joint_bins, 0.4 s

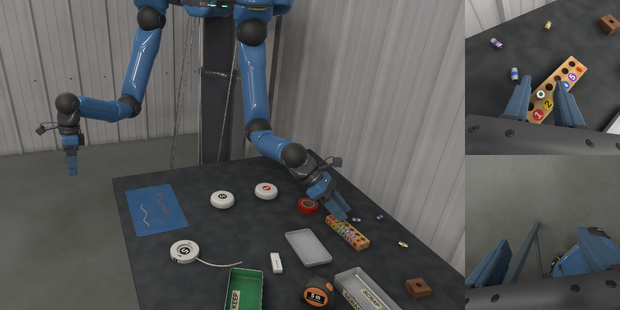R joints 2 23 93 1 -109 -140, 587 -235 18, 13 1 -99, -66 -75 -9, 94. L joints 37 22 87 -38 -74 -132, 473 682 53, 5 77 -63, 100 -7 -1, 34. Torso joints 637. Camera 1443 695 712, -82 -32 -48, -39 92 5

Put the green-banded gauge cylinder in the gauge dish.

128 128 128 128 128 128 255 128 127 123 127 133 132 91 128
